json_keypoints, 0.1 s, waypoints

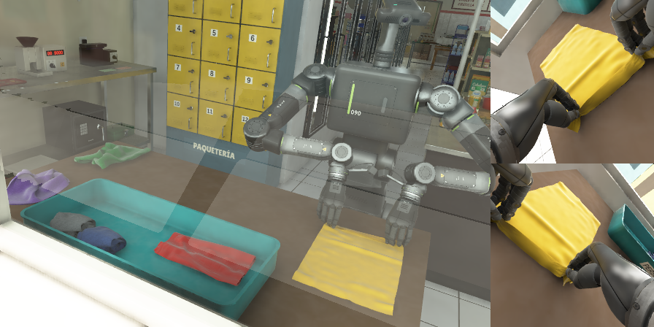R 343 7 828, -7 -1 -100, 98 16 -7, 0, tips 20 48 121, 19 58 127, 5 47 122, -13 48 122, -28 50 109. L 341 189 827, -7 2 -100, -99 15 7, 0, tips 15 -38 124, 21 -50 126, 6 -48 126, -12 -47 122, -28 -49 109. Base. Camera 1489 221 1463, -83 -40 -38, -46 88 9
{"right": {"points": [351.7, 8.2, 947.2, 332.9, 5.6, 828.3, 352.5, 8.8, 826.8], "thumb": [19.6, 48.0, 121.2], "index": [19.3, 58.1, 126.7], "middle": [5.0, 47.0, 122.0], "ring": [-12.7, 47.9, 121.9], "little": [-27.5, 49.9, 109.2]}, "left": {"points": [349.3, 186.6, 947.0, 331.1, 190.1, 828.0, 350.8, 187.1, 826.6], "thumb": [15.1, -37.7, 124.3], "index": [21.3, -49.8, 125.5], "middle": [5.6, -47.8, 126.0], "ring": [-12.3, -47.4, 121.8], "little": [-27.9, -49.3, 109.5]}, "base": [0.0, 0.0, 0.000]}

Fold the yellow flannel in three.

{"right": {"points": [352.0, 9.0, 947.1, 313.3, 2.4, 829.9, 371.9, 12.1, 825.1], "thumb": [14.6, 16.3, 124.8], "index": [20.4, 74.4, 126.7], "middle": [3.8, 77.2, 125.8], "ring": [-12.9, 73.2, 122.1], "little": [-27.7, 78.2, 109.1]}, "left": {"points": [349.6, 187.4, 946.9, 311.3, 193.2, 829.5, 370.5, 184.0, 825.0], "thumb": [14.4, -15.8, 124.8], "index": [22.2, -75.9, 125.8], "middle": [3.8, -79.8, 127.6], "ring": [-13.9, -79.8, 123.1], "little": [-28.5, -76.8, 109.8]}, "base": [0.0, -0.4, 0.000]}
